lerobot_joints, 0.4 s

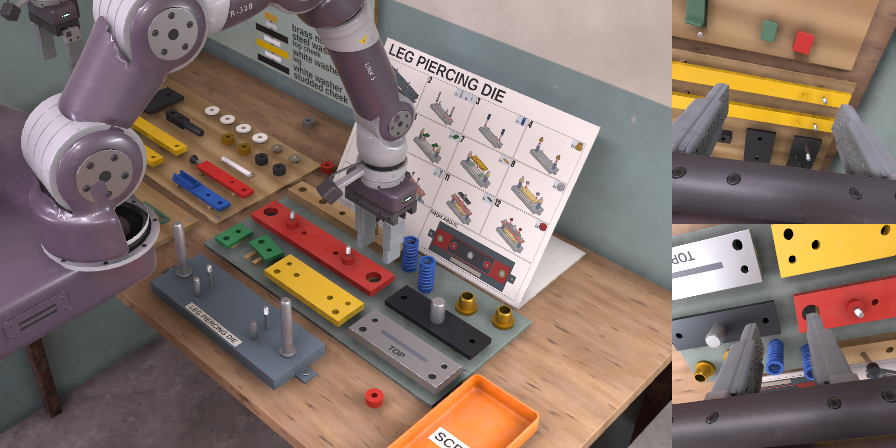R joints 10 37 34 85 0 24 -10, 452 -258 118, -1 0 -100, 1 100 0, 41. L joints 43 45 18 80 0 37 -43, 398 503 163, 0 0 -100, 0 100 0, 94. Torso joints 814. Base. Camera -303 -929 934, 56 56 -61, 71 -71 0
{"right_j1.pos": 10.2, "right_j2.pos": 36.9, "right_j3.pos": 34.1, "right_j4.pos": 85.0, "right_j5.pos": 0.4, "right_j6.pos": 24.5, "right_j7.pos": -10.1, "right_grip.pos": 43, "left_j1.pos": 43.0, "left_j2.pos": 45.2, "left_j3.pos": 17.6, "left_j4.pos": 80.2, "left_j5.pos": 0.1, "left_j6.pos": 37.0, "left_j7.pos": -43.1, "left_grip.pos": 100, "t1.pos": 813.6, "forward.pos": 0.0, "left.pos": 0.0, "turn_left.pos": 0.0}

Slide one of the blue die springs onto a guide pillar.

{"right_j1.pos": 11.7, "right_j2.pos": 54.5, "right_j3.pos": 25.4, "right_j4.pos": 65.4, "right_j5.pos": 0.0, "right_j6.pos": 34.5, "right_j7.pos": -11.2, "right_grip.pos": 43, "left_j1.pos": 43.1, "left_j2.pos": 45.1, "left_j3.pos": 17.6, "left_j4.pos": 80.2, "left_j5.pos": 0.1, "left_j6.pos": 37.0, "left_j7.pos": -43.2, "left_grip.pos": 100, "t1.pos": 813.7, "forward.pos": 0.0, "left.pos": 0.0, "turn_left.pos": 0.0}
